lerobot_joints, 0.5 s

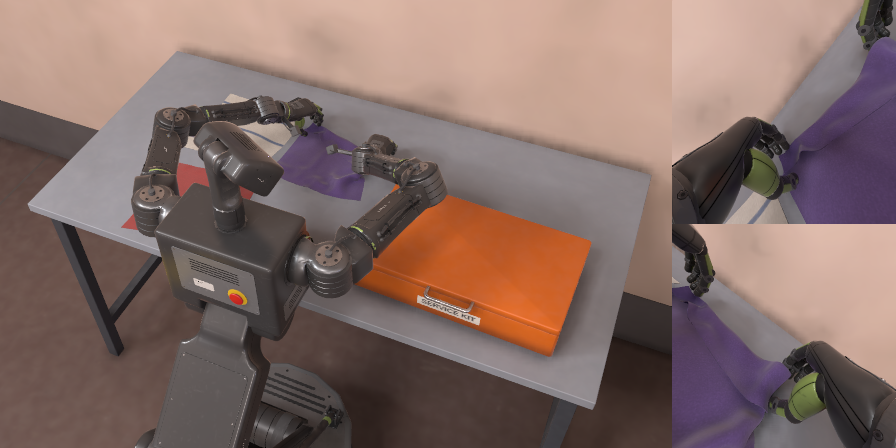R joints 95 22 -120 84 29 -46 101, 661 -77 27, 34 6 -94, 94 4 34, 36, tips 15 21 124, 21 73 125, 4 72 125, -13 73 122, -28 75 109. L joints 86 30 -105 63 66 -21 27, 717 158 26, 32 -5 -95, -85 42 -31, 36, tips 15 -21 124, 21 -72 125, 4 -72 125, -13 -73 121, -28 -75 109. Torso joints 333. Base. Camera -876 -674 1562, 61 29 -74, 41 -91 -2
{"right_j1.pos": 94.9, "right_j2.pos": 21.8, "right_j3.pos": -119.9, "right_j4.pos": 83.6, "right_j5.pos": 29.0, "right_j6.pos": -46.5, "right_j7.pos": 100.7, "right_grip.pos": 38, "right_thumb_x.pos": 15.2, "right_thumb_y.pos": 21.3, "right_thumb_z.pos": 124.4, "right_index_x.pos": 21.0, "right_index_y.pos": 72.7, "right_index_z.pos": 125.2, "right_middle_x.pos": 4.1, "right_middle_y.pos": 72.1, "right_middle_z.pos": 125.4, "right_ring_x.pos": -12.6, "right_ring_y.pos": 72.6, "right_ring_z.pos": 121.7, "right_little_x.pos": -27.8, "right_little_y.pos": 75.0, "right_little_z.pos": 109.0, "left_j1.pos": 85.7, "left_j2.pos": 30.1, "left_j3.pos": -104.6, "left_j4.pos": 63.3, "left_j5.pos": 65.5, "left_j6.pos": -21.2, "left_j7.pos": 27.4, "left_grip.pos": 38, "left_thumb_x.pos": 14.9, "left_thumb_y.pos": -21.2, "left_thumb_z.pos": 124.3, "left_index_x.pos": 21.1, "left_index_y.pos": -72.2, "left_index_z.pos": 125.0, "left_middle_x.pos": 3.9, "left_middle_y.pos": -72.4, "left_middle_z.pos": 124.9, "left_ring_x.pos": -12.5, "left_ring_y.pos": -73.0, "left_ring_z.pos": 121.4, "left_little_x.pos": -27.7, "left_little_y.pos": -74.9, "left_little_z.pos": 109.1, "t1.pos": 333.4, "forward.pos": 0.0, "left.pos": 0.0, "turn_left.pos": 0.0}

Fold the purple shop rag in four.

{"right_j1.pos": 94.0, "right_j2.pos": 19.4, "right_j3.pos": -119.4, "right_j4.pos": 76.4, "right_j5.pos": 32.0, "right_j6.pos": -42.5, "right_j7.pos": 97.0, "right_grip.pos": 37, "right_thumb_x.pos": 15.1, "right_thumb_y.pos": 20.8, "right_thumb_z.pos": 124.2, "right_index_x.pos": 20.5, "right_index_y.pos": 73.2, "right_index_z.pos": 125.0, "right_middle_x.pos": 4.2, "right_middle_y.pos": 72.9, "right_middle_z.pos": 125.6, "right_ring_x.pos": -12.8, "right_ring_y.pos": 72.6, "right_ring_z.pos": 121.1, "right_little_x.pos": -27.7, "right_little_y.pos": 75.0, "right_little_z.pos": 109.0, "left_j1.pos": 85.4, "left_j2.pos": 26.7, "left_j3.pos": -104.5, "left_j4.pos": 56.0, "left_j5.pos": 76.0, "left_j6.pos": -20.1, "left_j7.pos": 16.8, "left_grip.pos": 37, "left_thumb_x.pos": 14.7, "left_thumb_y.pos": -21.3, "left_thumb_z.pos": 124.0, "left_index_x.pos": 21.1, "left_index_y.pos": -72.9, "left_index_z.pos": 125.0, "left_middle_x.pos": 3.8, "left_middle_y.pos": -73.1, "left_middle_z.pos": 124.7, "left_ring_x.pos": -12.1, "left_ring_y.pos": -73.0, "left_ring_z.pos": 121.4, "left_little_x.pos": -27.6, "left_little_y.pos": -75.0, "left_little_z.pos": 109.0, "t1.pos": 333.4, "forward.pos": -0.2, "left.pos": 0.0, "turn_left.pos": 0.0}
